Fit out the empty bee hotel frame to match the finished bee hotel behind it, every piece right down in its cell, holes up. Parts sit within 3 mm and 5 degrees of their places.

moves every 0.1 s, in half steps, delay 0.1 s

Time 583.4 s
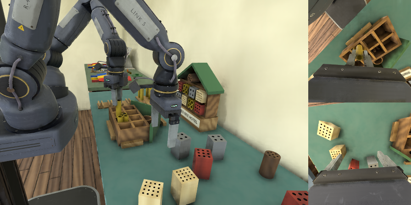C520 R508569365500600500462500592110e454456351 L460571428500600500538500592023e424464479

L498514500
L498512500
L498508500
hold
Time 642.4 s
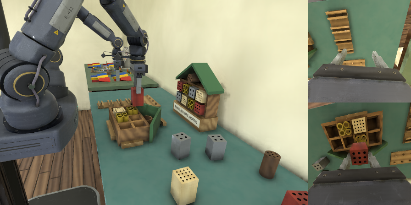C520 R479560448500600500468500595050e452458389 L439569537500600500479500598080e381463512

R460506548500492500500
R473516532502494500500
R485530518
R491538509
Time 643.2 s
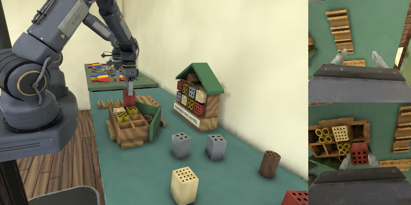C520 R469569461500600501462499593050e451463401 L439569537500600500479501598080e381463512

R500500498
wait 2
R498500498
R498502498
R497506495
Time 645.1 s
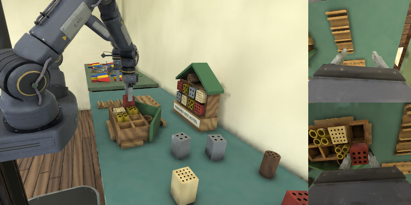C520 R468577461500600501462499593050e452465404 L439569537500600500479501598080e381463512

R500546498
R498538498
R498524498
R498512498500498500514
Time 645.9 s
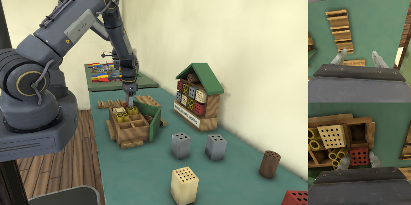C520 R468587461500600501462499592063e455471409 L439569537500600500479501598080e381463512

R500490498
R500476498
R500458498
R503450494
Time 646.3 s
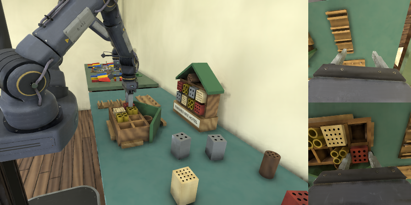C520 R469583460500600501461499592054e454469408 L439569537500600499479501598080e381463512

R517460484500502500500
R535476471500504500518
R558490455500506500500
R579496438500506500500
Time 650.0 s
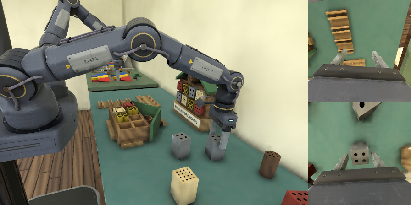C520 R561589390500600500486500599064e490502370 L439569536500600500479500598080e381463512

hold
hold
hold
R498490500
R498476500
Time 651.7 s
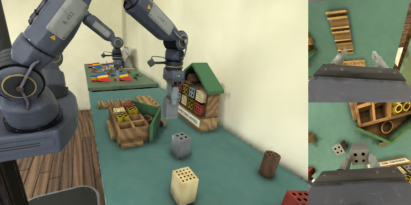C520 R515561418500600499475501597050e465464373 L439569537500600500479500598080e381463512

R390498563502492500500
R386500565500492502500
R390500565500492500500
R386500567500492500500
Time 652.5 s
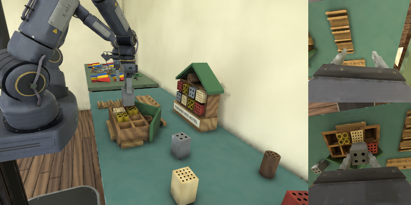C520 R467561447501600499465501594050e449456386 L439569537500600500479500598080e381463512

R440506533502496500500
R460514522
R476528512
R485540506
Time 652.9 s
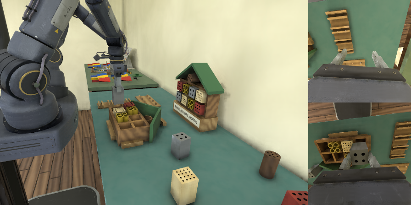C520 R455563454500600500462500593050e445456393 L439569537500600500479500598080e381463512

R493534503500498500500
R498524500
R500512498
hold
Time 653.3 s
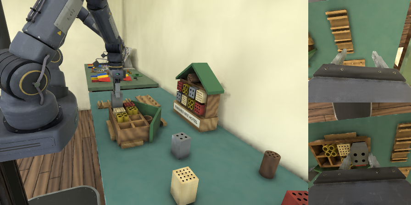C520 R454570455500600500462500592050e446458398 L439569537500600500479501598080e381463512

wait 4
R498502498
R498506498
R498508498
R498510498
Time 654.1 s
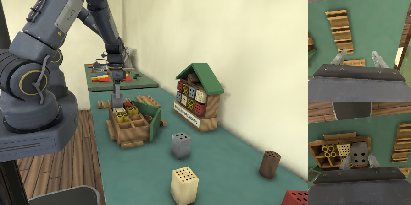C520 R454571455500600500462500592050e446459398 L439569537500600500479501598080e381463512

R498510498
R498510500
R500506500
hold
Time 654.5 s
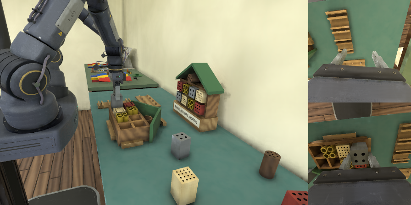C520 R454573455500600500462500592050e446460400 L439569537500600500479501598080e381463512

R498500498
hold
hold
hold
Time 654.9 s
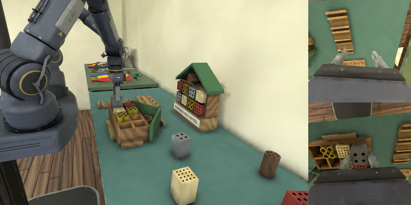C520 R454574455500600500462500592050e446460400 L439569537500600500479501598080e381463512

R500508498
R500520498
R498538498
R498550500
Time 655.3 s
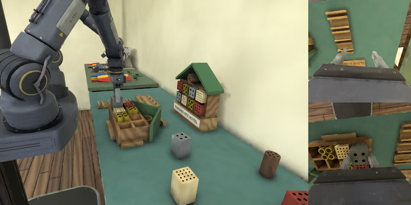C520 R454577455500600500461500592050e447461401 L439569537500600500479501598080e381463512

R498548500
R498536498
R498520498
R500510498500500500515
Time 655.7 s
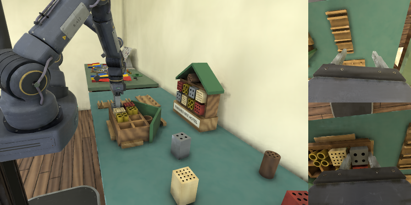C520 R454586455500600500462500592050e448465407 L439569537500600500479501598080e381463512

R498504500500500500504
hold
hold
R501502496
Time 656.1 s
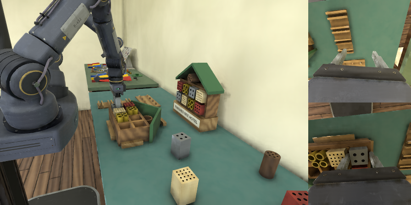C520 R454587456500600500462500592064e448466408 L439569537500600499479501598080e381463512

R501492492
R498478498
R498460498
R505450495
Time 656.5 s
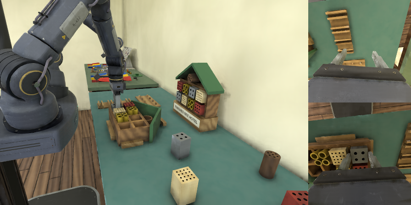C520 R454583455500600500462500592054e448465407 L439569537500600499479501598080e381463512

R517458484
R531472473500498500518
R550488453
R569498436500496500500
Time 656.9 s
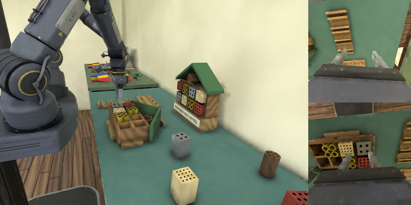C520 R459575451500600500461500592054e448460399 L439569537500600499479501598080e381463512

R583502424500494500500e544500438
R592502418500494500500
R595504414500494500500
R595502416500494500500
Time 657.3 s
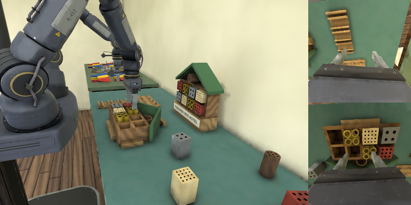C520 R478575434500600500457500590072e457460386 L439569537500600499479501598080e381463512

R597502416500494500500
R597502416500494500500
R595502416500494500500
R595502414500494500500
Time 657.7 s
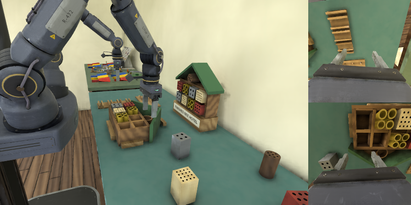C520 R499575416499600501453499588072e464462372 L439569537500600499479501598080e381463512

R593502416498494500500
R587502423498494498500
R573500437500496498500
R559502447
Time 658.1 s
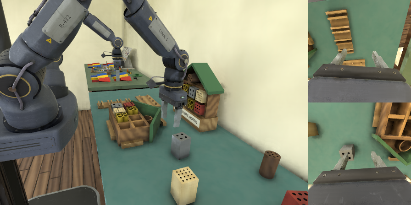C520 R519575398500600500449500586072e469467363 L439569537500600499479501598080e381463512

R538506466500498500500
R524510478
R512522486
R505534493
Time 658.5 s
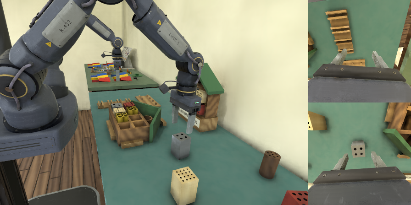C520 R527577391499600500448499585072e473471359 L439569536500600500479500598080e381463512

R503532496
R500524498
R498514500500498498500
hold
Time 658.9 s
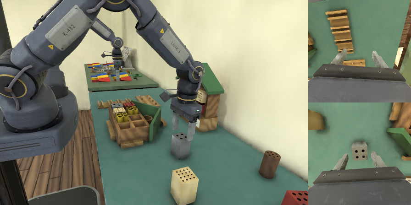C520 R528583390499600500448499585072e476474360 L439569536500600500479500598080e381463512

R498500500500500500500
hold
hold
R498506500
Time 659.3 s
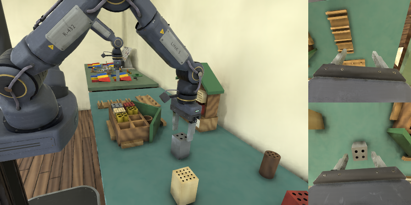C520 R528583390500600500447499585072e476474360 L439569536500600500479500598080e381463512

R498514500
R500522500
R500528500
R500522500
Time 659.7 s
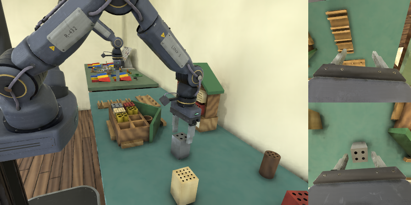C520 R528586390499600500447499585072e477476360 L439569536500600500479500598080e381463512

R498516498500500498470
hold
R498504500
hold
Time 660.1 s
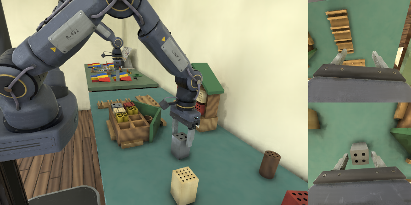C520 R528589390500600500447500585072e478477361 L439569536500600500479500598080e381463512

hold
hold
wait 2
R498498498
R498490498
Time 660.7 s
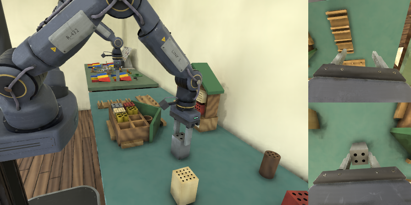C520 R528589390500600500447500585050e478478361 L439569536500600500479500598080e381463512

R498476500
R493454505
R486434512
R470422525500502500500
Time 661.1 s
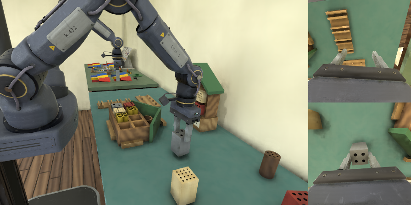C520 R527584391500600500447500585050e476474360 L439569536500600500479500598080e381463512

R451416541500506500500
R430426556498506500500
R416438569500508502500
R408458578500510502500
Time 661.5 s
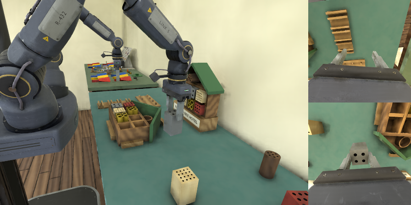C520 R517567399501600500450500587050e465463362 L439569536500600500479500598080e381463512

R406476578500510500500e468476523
R409492576500508500500e475484526
R409498576502508500500
R421500564502506500500
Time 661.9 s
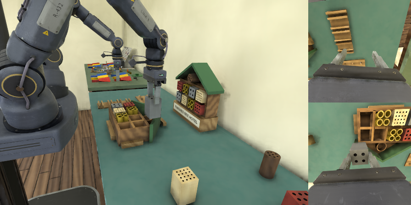C520 R497561417500600500457501590050e457457367 L439569536500600500479500598080e381463512

R437500551500506500500
R455506537
R468516525500502500500
R479530515502502500500
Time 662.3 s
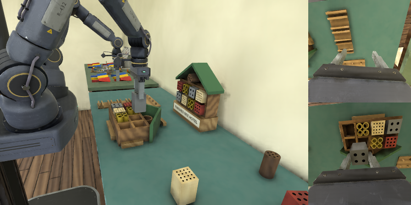C520 R483561429500600499461501592050e454456374 L439569537500600500479500598080e381463512

R489540508
R496534501
R498522500
R500510498
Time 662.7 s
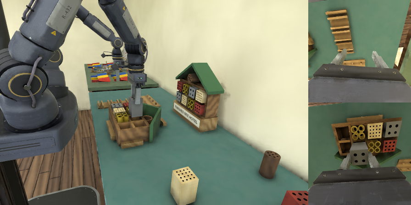C520 R480568432500600500461500592050e456458379 L439569537500600500479500598080e381463512

hold
R498500498
hold
hold
R498504498
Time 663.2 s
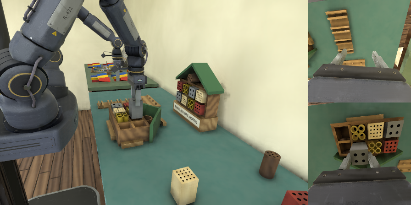C520 R480570432500600500461500592050e457458379 L439569537500600500479500598080e381463512

R498508498500502500500
R498510498
R498510500
R498510500
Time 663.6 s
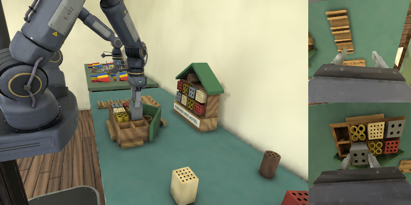C520 R480572432500600500462500593050e457459380 L439569537500600500479500598080e381463512

R498510498
R498506498
hold
hold
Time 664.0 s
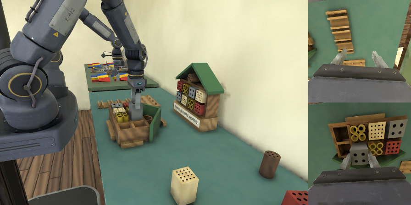C520 R480574432500600500462500593050e458460381 L439569537500600500479500598080e381463512

R498502500
R500510500
R500520498
R498536498
R498550498
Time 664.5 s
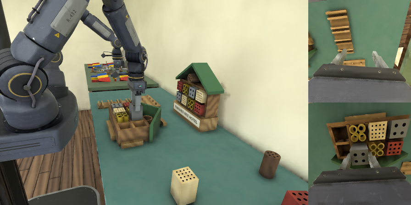C520 R480577432500600500462500593050e459461382 L439569537500600500479500598080e381463512

R498548498
R498538498
R498522500
R498510500500500500514
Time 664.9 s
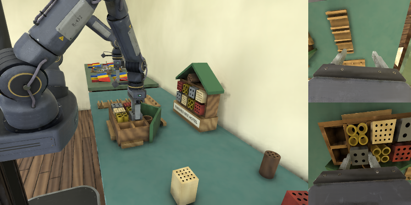C520 R480587432500600500462500593050e462465388 L439569537500600500479500598080e381463512

R498504500500500500504
hold
hold
hold
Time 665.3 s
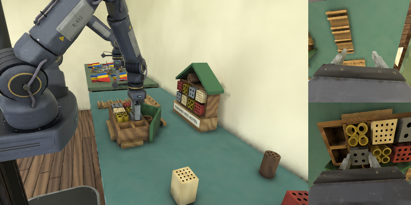C520 R480587432500600500462500593054e463466388 L439569537500600500479500598080e381463512

hold
R500498498
R500490498
R498478498
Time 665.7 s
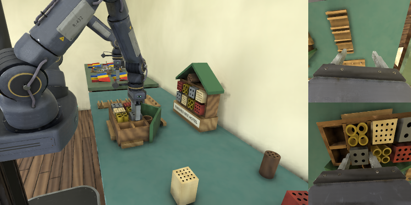C520 R480587432500600500462500593054e463466388 L439569537500600499479501598080e381463512

R498460498
R501448494
R507456479
R517474460500500500518
